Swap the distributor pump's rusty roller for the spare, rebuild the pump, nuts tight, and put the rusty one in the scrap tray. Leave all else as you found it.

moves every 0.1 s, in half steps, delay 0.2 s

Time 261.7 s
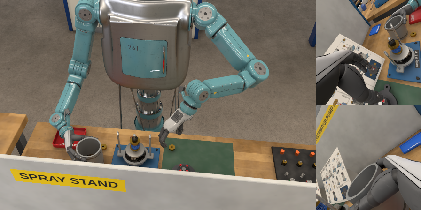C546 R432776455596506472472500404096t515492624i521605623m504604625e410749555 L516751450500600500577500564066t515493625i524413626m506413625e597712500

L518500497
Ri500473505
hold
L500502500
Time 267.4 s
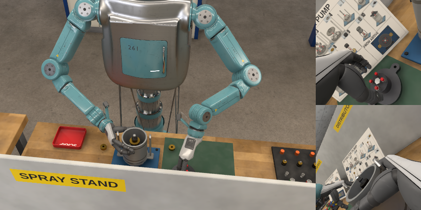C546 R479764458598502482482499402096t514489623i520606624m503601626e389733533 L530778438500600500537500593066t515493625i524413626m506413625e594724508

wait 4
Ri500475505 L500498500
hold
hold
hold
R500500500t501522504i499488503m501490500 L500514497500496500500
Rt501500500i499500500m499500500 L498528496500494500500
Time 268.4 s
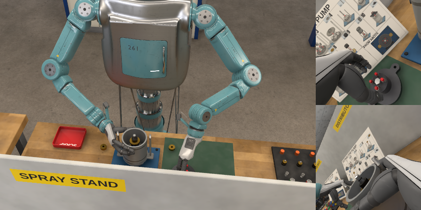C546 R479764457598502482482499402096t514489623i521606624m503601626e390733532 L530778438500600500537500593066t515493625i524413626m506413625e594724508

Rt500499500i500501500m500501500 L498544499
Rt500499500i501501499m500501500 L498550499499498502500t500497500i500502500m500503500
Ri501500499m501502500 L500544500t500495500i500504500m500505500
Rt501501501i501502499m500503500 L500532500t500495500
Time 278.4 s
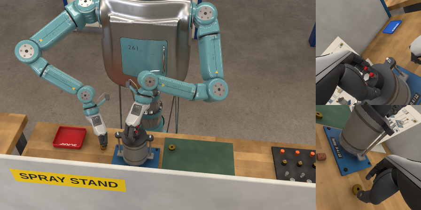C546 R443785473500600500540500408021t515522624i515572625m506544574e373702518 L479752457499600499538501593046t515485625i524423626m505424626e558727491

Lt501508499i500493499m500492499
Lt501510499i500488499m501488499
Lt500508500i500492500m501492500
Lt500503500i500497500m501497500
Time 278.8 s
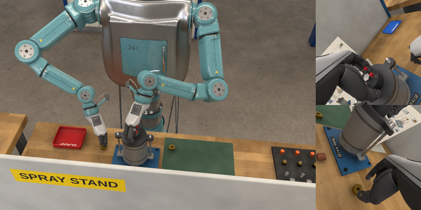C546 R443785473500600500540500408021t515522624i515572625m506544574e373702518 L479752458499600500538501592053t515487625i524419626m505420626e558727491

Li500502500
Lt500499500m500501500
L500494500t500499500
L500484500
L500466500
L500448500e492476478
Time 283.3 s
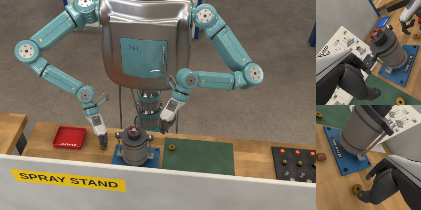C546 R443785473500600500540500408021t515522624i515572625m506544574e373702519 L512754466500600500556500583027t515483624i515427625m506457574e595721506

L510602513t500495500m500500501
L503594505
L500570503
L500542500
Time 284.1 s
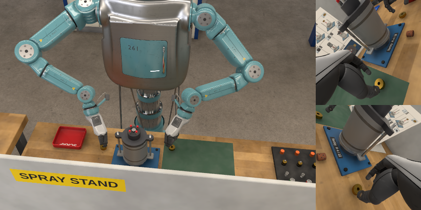C546 R443785473500600500540500408021t515522624i515572625m506544574e373702518 L518785472500600500559500581021t515479624i516429625m506457575e600726519

R500502500 L500502500
R499510502 L503510500
R499522502 L503520500
R499534502 L502532501501500498500
R498540499t500503500i500498500 L500540503t500497500i500502500
R498534499t500505500i500496500 L502536501t500495500i500505500
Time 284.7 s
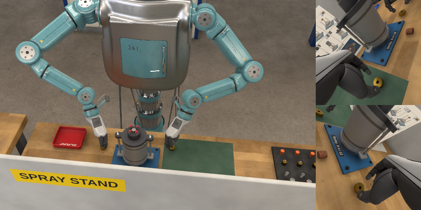C546 R443788473500600500540500409021t515522624i515572625m506544574e373703519 L519788472500600500559500581021t515479624i516429625m506457575e600726520

R500524500 L501524498
R500512500t500504500i500496500 L500512500t500495500i500505500
Rt500503500i500496500 Lt500496500i500505500
Rt500503500i500496500 Lt500496500i500505500
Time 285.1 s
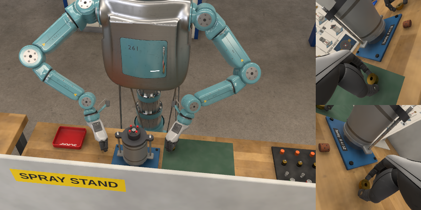C546 R443795473500600500540500409015t515526624i515568625m506544574e375707519 L519795472500600500559499581015t516474624i516433625m506457575e598729521

Rt499500500i500499500 Lt500498499i500503499
Rt500506499i500494499m500500499 Lt500492498i501508498m500500498
Rt501512497i502489497m500500497 Lt501486496i502514496m500500497
Rt501515496i502486496 Lt501484495i502515495m500500497
Rm500500497 Lt501483495i502516495m500500497
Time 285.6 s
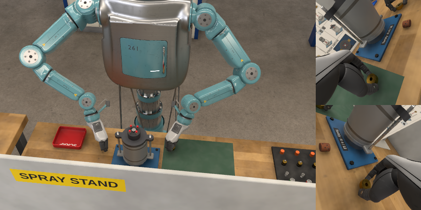C546 R443795473500600500540500409013t515527624i515566625m506544574e375708519 L519795472500600500559499581012t515472624i515435625m506457574e598729521

Rt501515496i501485496m500500497 Lm500500497
Rm500500497e497512513 L500500500t501484496m500500497
Rm500500497e496524527 Lm500500497
Rm500500497e495528532
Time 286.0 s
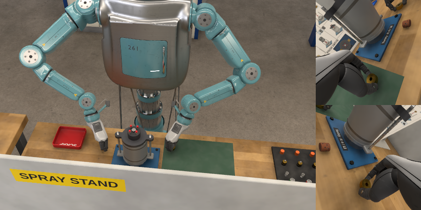C546 R442795473500600500540500408011t515529624i516565625m506544570e375708519 L519795472500600500559499581010t515471624i515436625m507456570e598729521

Re498528532 Lm500500497
Rm500500497e499528533
R500496500e499522527 L500496500m500500497
R500486500i503485495m500500497e496508515 L500484500
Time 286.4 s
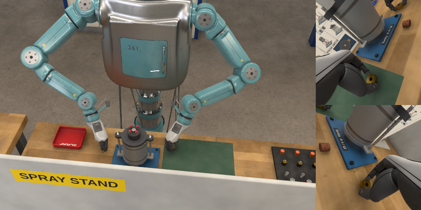C546 R443795473500600500540500408011t515529624i515565625m506544567e374713525 L519795472500600500559500581010t515471624i515436625m507456567e598729521

R501470498498492499500e489484501 L499464494
R499450494498472499500 L500440487500502500500t502484495m500499498
R499438492500454500500m500501499 L499426482500504500500
R499438492502442501500 L496424479500504500500
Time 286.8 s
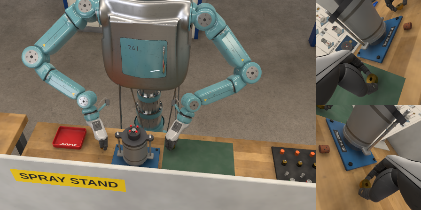C546 R443792473500600500542500409011t515528624i516565625m507544564e373714529 L519791472500600500559500581010t515471624i515436625m507456564e599727520

R499440492502438501500 L497428478500504500500
R499440489501438498500 L497430478500504500500
R497442488501440498500e502420458 L498434480500504500500e505472468
R497444488500444500500 L498436480500504500500
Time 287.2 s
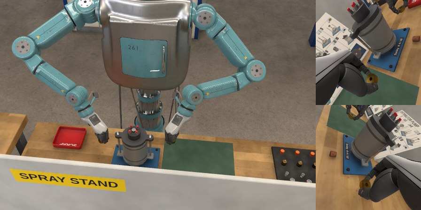C546 R442779471499600500574500433011t515528624i516565625m507545563e369699522 L518775468500600500561500579011t515471624i515436625m507455563e601722515

R499444489502442501500e505474484 L499436479502504501500
R500432487502428501500e512500484 L493422474502504501500
R503418487501412498500e524498470 L485408470500506500500
R507416485501404498500e540486450 L465406470500508500500
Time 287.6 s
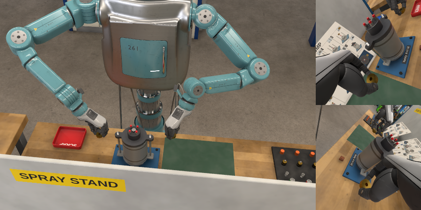C546 R442767469499600500595501470011t515528624i516565625m507545563e370687516 L518761463500600500564500577011t515471624i515436625m507455563e602716509

R511422483500404500500e557482435 L446418472500508500500
R521432483502404501500e574482429 L424444480500506500500
R529442482502404501500e591480424 L412474492500506500500
R545456482500404503500e609482423 L428508497
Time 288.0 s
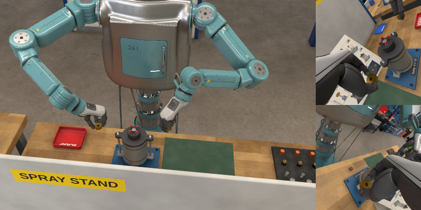C546 R443750466500600499593500536011t515528624i516565625m507545563e377685507 L511742457500600500567500574011t515471624i515436625m507455563e595712497

R559466480500404503500e628478428 L457532499
R566482481500408503500e636482442 L482538501
R565500485499418502500e629494457 L496534502499502502500
R549520490499446502500 L499520502
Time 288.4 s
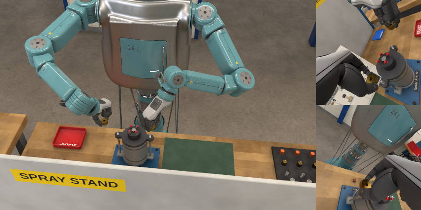C546 R452739462501600500548499588011t515528624i516565625m507545563e399681492 L496742456500600500569500572011t515471624i515436625m507455563e581715490

R528534494499476502500t502516496
R511538496499492502500 L498500499
R503532500
R500518500
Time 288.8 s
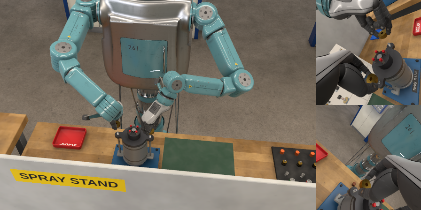C546 R462743460501600501508499600011t515528624i516565625m507545563e419682486 L496747456500600500570500571011t515471624i515436625m507455563e581717491

hold
hold
hold
R500502500 L500502500
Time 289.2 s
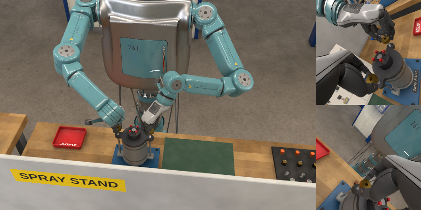C546 R463747459500600500507500600011t516529624i516565625m507545563e421684486 L495747456500600500570500571011t515471624i515436625m507455563e581717491

R501504498 L500504500
R500508497 L498508499
R498510499 L498510499
R500510500 L500508500
R500508500 L500508500
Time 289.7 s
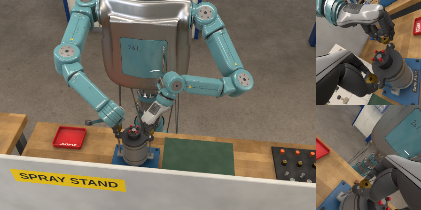C546 R463748459500600500507500600011t516529624i516565625m507545563e421685486 L495748456500600500570500571011t515471624i515436625m507455563e581717491

R500508500 L500508500
R500508500 L500508500
R500510500 L500508500
R500510500 L500508500
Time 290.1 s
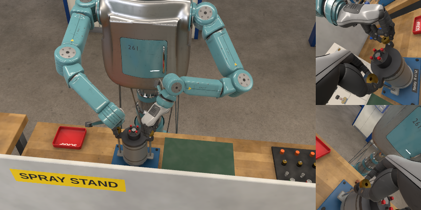C546 R463750459500600500507500600011t516529624i516565625m507545563e421686486 L495750456500600500570500571011t515471624i515436625m507455563e581718492

R502508501 L500508500
hold
hold
hold
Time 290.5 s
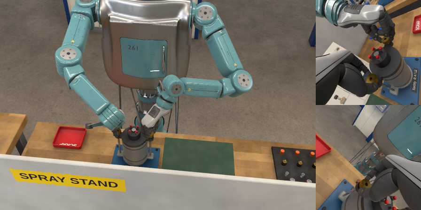C546 R462752459500600500507500600011t516529624i516565625m507545563e422687486 L495752456500600500570500571011t515471624i515436625m507455563e581719493

hold
R500502500500528500500 L502500501500526500500
R500502500500558500500e451500507 L502500501500556500500
R500502503500578500500 L500500500501578498500
R502502501500590500500 L499500502501590498500t500485496
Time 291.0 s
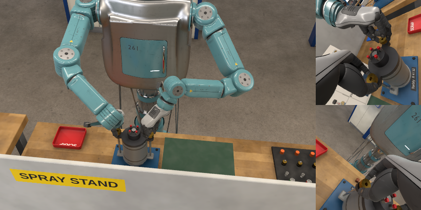C546 R462752459500600500521500598011t516529624i516565625m507545563e420687486 L495752456500600500579500562010t516471624i515435626m507455563e582718492

R502502501501596498500e410500530 L502500501502594501500
R500502503500596497500t501512497i501489497 L502500501502594501500t500489497i502513496
R502502501500590500500t500504499i500496499 L502500501502588501500t501496499i501504499
R502502501501580498500t500499500i500501500e435490533 L502500501500578500500t501501500i500499500
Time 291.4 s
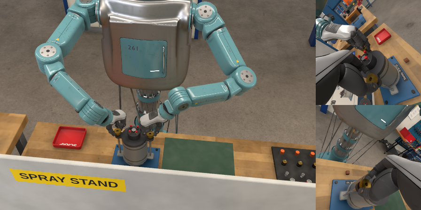C546 R463752459499600499570501572011t516528625i516565625m507545563e404687491 L495752456500600500600500510010t515471624i515435626m507455563e582711488

R497502500500550497500t500499500i500501500 L503500500500550500500t501501500i500499500
R494502498t500499500i500502500 L506500499t501502500i500499500
R492502497501504498500t500498500i500502500 L510500497t500502500i500499500
R491500495t500494500i500505500m500500502 L509500495498500499500t500506500i500495500m500500502
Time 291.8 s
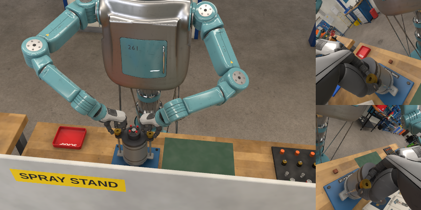C546 R462752460500600499597501525014t516527625i516566625m507545563e390685497 L495752456500600501590501457013t515472624i515433626m507455563e574709482

R491500495t500489500i500512500m500499506 L509500495t500511500i501491499m500501506
R492500497t500488500i500514500m500498507 L509500495t500512500i502488498
R497500498i499513499m500499507 Lt500509500i502490498m500500506
Rt499496500i499503500m500500506 Li501495500m499500506
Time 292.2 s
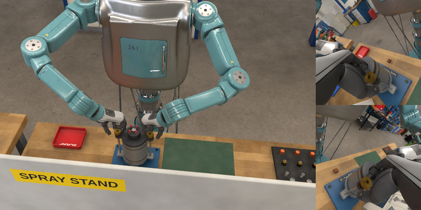C546 R461752459500600500597500524023t516521625i516574626m507544565e389686498 L497752455500600500590500456022t515477624i514425626m507456565e574708482

Ri499497500 L500500500i500501501
Li499503501m500500503
R498500499 L501500498
R491500498m500500501 L507500495m500500501
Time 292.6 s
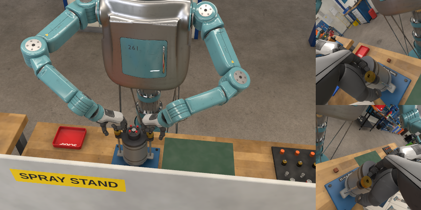C546 R460752459500600500597500524035t515513625i515582625m507543573e389686498 L498752455500600500590500456034t515486624i516417625m506456573e575708483

R485498496 L513500493
R487498487500500503500 L517502501i500501500
R491500480 L520502511
R489500476i500495500 L525502510i501506500
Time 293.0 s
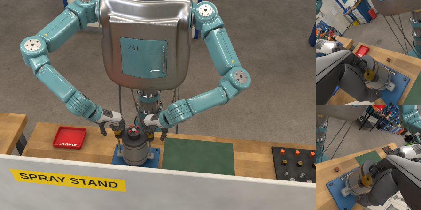C546 R459752458500600500597500524035t515513625i515582625m506543574e388686498 L499752454500600500590500456035t515487624i515417625m506456574e575708483

R482502481500500500500i501494500 L529502502i501507500
R474500487i501492500 L527502491i500509500
R470500496i501491500 L523502480i500510500
R470502512i502490500 L512500472i499509500
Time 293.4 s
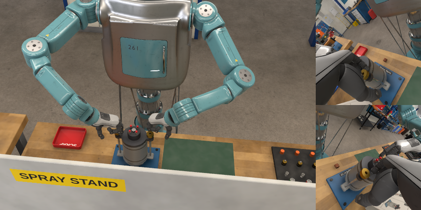C546 R456752454500600500597500524036t515513625i514586625m506543574e390686497 L504752456500600500590500456036t515487624i516415625m506456574e579708485

R476502524i503491500 L499498469
R488504534e479492514 L487500474
R503504535 L479500481i498498500
R514502527i501503500 L473500489i498495500
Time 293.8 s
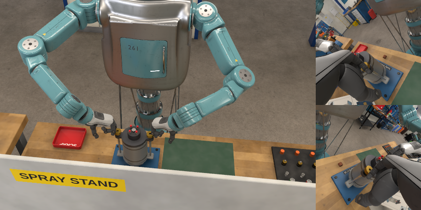C546 R451752456499600500597501523030t515513625i515574625m507543574e386686500 L506752450500600500590500456030t515487624i516427625m506456574e579708484

R523502519i501506500 L470500499i498493500
R527502508i500508501 L472502513i499491500
R528500497i499511501 L479502524i499489500
R526500487i499511501 L489502530i500489500
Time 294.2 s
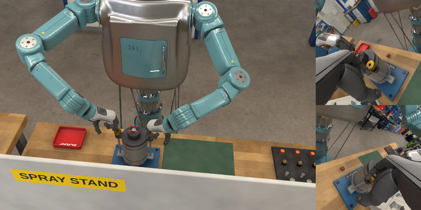C546 R453752461499600500597501524029t515513625i517571624m507543574e384685501 L501752448500600500590500456029t515486624i514428625m506456574e574707482

R520498478i498511500 L500502536i501491500
R511498470i497508500 L512502527i502497500
R501500470 L518502519
R490500474i498499500 L521502512i502504501
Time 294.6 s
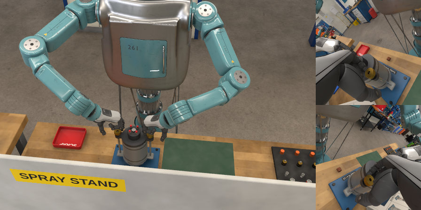C546 R458752459499600500597500524036t515513625i517585626m507543574e388686499 L500752454500600500590500456036t515486624i513414625m506456574e575709483

R482500481i498497500 L526502506i502506501
R477500490i499494500 L528502494i502509501
R473502499i500493500e487494507 L525502481i501510500
R471502510i501491500 L514502473i500511500
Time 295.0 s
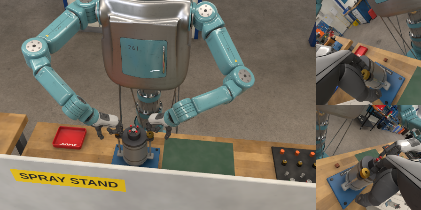C546 R456752454499600500597500524037t515513625i514588625m507543574e390687497 L503752456500600500590500456038t515487624i515411625m506456574e579709485

R474502523i503489500 L502500468i499509499
R484502536i503488500 L487498472i499504500
R497504546i504490500 L477498481i498500500
R514504540 L472498493i498497500
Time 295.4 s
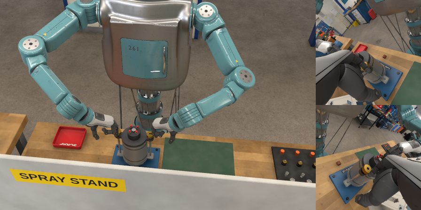C546 R451752454500600499598501521034t515513625i513581625m507543574e386686500 L507752450500600500590500456031t515486624i517424625m506456574e579708484

R525504523i502502501 L472502500i498493500
R528502507i500504501 L473502512i498490501
R527500496i499508501 L479502524i499488501
R526500487i498511501 L488504531i499486501
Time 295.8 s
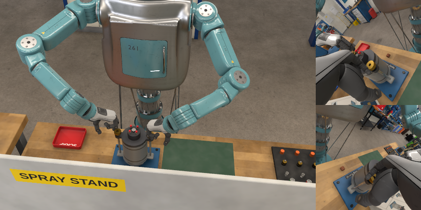C546 R454752461499600500597501524028t515513625i517570625m507543574e384686502 L502752448500600500590500456029t515486624i515429624m506456574e574708482

R520498478i498512500 L500504536i501488500
R515498468i498514500 L513502528
R504500463i497508499 L519502515i502500500
R491502470i497501500e511496493 L519502508i501504500
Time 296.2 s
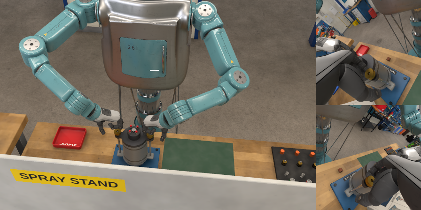C546 R458752460499600501597500525034t515513625i518582626m507543574e387686499 L500752454500600500590500456036t515486624i514414625m506456574e574709483

R482500481i497498500 L525500504i501508500
R476498491i498496500 L526500493i500510500
R473500499i499493500 L523502480i500510500
R473502509i501491501 L512500472i500510500
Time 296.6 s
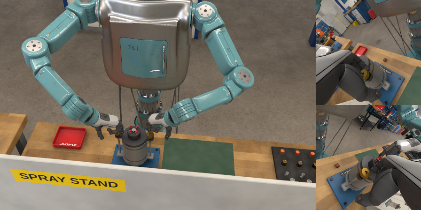C546 R456752454500600500597500524038t515513625i514589625m507543574e390686497 L504752456500600500590500456037t515487624i515413625m506456574e579709485

R475502521i502489501 L501498467i499508500
R484502536i503488501 L487498472i498503500e481490485
R498504547i503490500 L477500481i498500500
R516502538 L472500493i498498500
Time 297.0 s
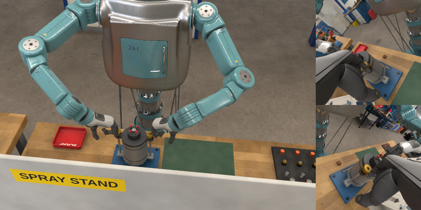C546 R451752454499600499598501522034t515513625i513581625m507543574e386686499 L507753450500600500590500456031t515486624i516425625m506456574e579709484

R527502521i501503500 L473500502i499494500
R528502507i501506500 L474502513i499490501
R528502500i500511501 L479502524i499488501
R527502488i498515501e524498483 L488502531i500487501
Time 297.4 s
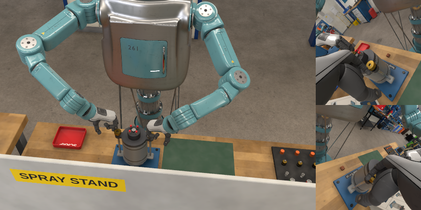C546 R453752461499600500597501523027t515513625i517568624m507543574e384686501 L501752448500600500590500456029t515486624i515429624m506456574e574708482

R526500480i498518501e524496483 L498502534i501488500
R528498481i497519501 L500502523
R525500484i496515500 L491504508i502500500
R512502497i497504500 L488502503i501504500
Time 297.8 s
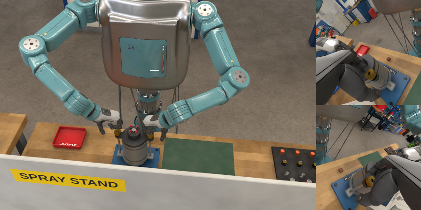C546 R458752460499600501597500525034t515513625i518581625m507543574e387686499 L499752454500600500590500456036t515486624i514415625m506456574e575709483

Ri499495500 Li500505500
Ri500492500
Li500502500
Li500501500
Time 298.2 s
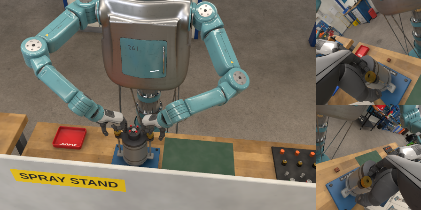C546 R460752459499600500597501524036t515513625i515585625m507543574e389686497 L497752455500600500590500456034t515487624i515418625m506456574e574709483

hold
R496500499 L504500498
R488502496498500499500 L512500494
R486502492 L517500495
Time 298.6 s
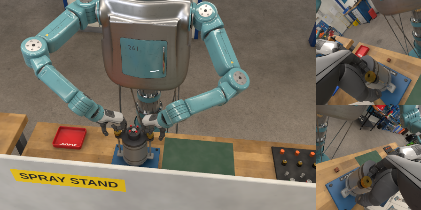C546 R460752459499600500597501524034t515513625i515581625m507543574e389686498 L497753455500600500590500456034t515486624i515419625m506456574e574709483

R490502484501500498500 L518502507
R490500477i500497500 L523502510i500504500
R486500476i500495500 L528502507i501506500
R478502483i500493500 L528502497i501508500
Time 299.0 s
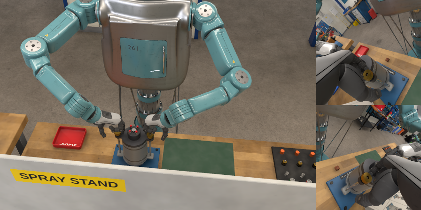C546 R458753457501600500597499524036t515513625i515585625m507543574e389687498 L500752455500600500590500456036t515486624i515415625m506456574e576709484

R471502492i500491500 L525502484i501509500
R469502504i501490500 L517500475i500510500
R471502518 L506498469i499508500
R482504529i503493500 L494498469i498504500
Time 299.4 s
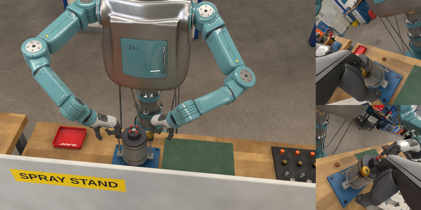C546 R454753453501600500597499523035t515513625i513583625m507543574e389687498 L506753454500600501589500455034t515487624i517419625m506456574e580709485

R494504536e480488512 L481500475i498500500
R509504533i502501501e489490507 L477500484i498497500
R520502523i501504501 L471502495i498494500
R526500513i501507501 L471502508i499492500
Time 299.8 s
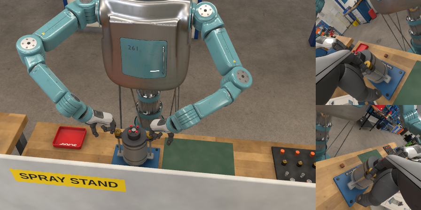C546 R451753459500600500597500523029t515513625i516572625m507543574e384686501 L505753449500600500590500456029t515486624i516428625m506456574e577708483

R529500502i500509501 L475502519i499490500
R527500491i499510501 L484502526i500489500
R523498480i499510500 L495502532i501489500
R517496472i497509500 L507502533
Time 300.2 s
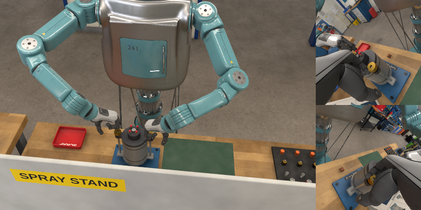C546 R455753461500600501597500524030t515513625i518574626m507543574e385686501 L500753449500600500590500457031t515486624i514424625m506456574e573708482

R506498469i497503499 L514502524i502499501
R496500473 L519502515i502503501
R486502479i498498499 L524500509i502505501
R478500485i499496500 L527500498i501507500
